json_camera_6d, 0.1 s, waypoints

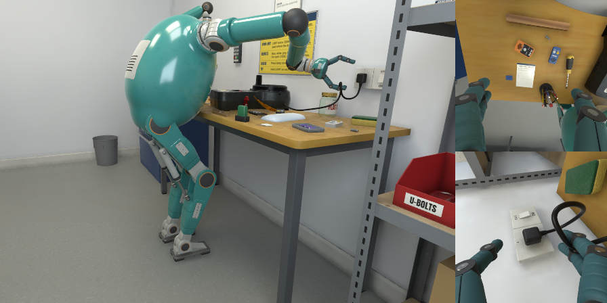R 506 -325 1252, 89 33 -33, -17 89 43, 92, tips 0 -55 145, 12 55 147, -12 53 147. L -133 -656 1879, -3 96 26, 50 24 -83, 126, tips 0 75 145, 12 -74 147, -12 -74 147. Base. Camera 936, 3 -97 -26
{"right": {"position": [0.506, -0.325, 1.252], "rotation": [-0.434, 0.325, -0.840, -0.168, 0.887, 0.430], "gripper": 0.092, "thumb": [0.000, -0.055, 0.145], "index": [0.012, 0.055, 0.147], "middle": [-0.012, 0.053, 0.147]}, "left": {"position": [-0.133, -0.656, 1.879], "rotation": [0.867, -0.101, 0.488, 0.497, 0.244, -0.833], "gripper": 0.126, "thumb": [0.000, 0.075, 0.145], "index": [0.012, -0.074, 0.147], "middle": [-0.012, -0.074, 0.147]}, "base": [0.000, 0.000, 0.000]}

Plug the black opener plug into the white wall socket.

{"right": {"position": [0.491, -0.332, 1.254], "rotation": [-0.434, 0.326, -0.840, -0.399, 0.767, 0.503], "gripper": 0.092, "thumb": [0.000, -0.056, 0.145], "index": [0.012, 0.053, 0.147], "middle": [-0.012, 0.056, 0.146]}, "left": {"position": [-0.133, -0.657, 1.878], "rotation": [0.866, -0.105, 0.489, 0.499, 0.238, -0.833], "gripper": 0.126, "thumb": [0.000, 0.075, 0.145], "index": [0.012, -0.074, 0.147], "middle": [-0.012, -0.074, 0.147]}, "base": [0.000, 0.000, 0.000]}
